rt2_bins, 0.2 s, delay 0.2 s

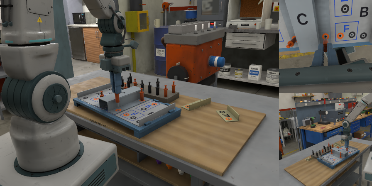R 371 -6 988, -1 0 -100, -33 -94 0, 8. Camera -271 -437 1254, 83 44 -35, 45 -89 -5

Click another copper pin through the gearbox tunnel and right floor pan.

0 128 128 126 128 128 128 255
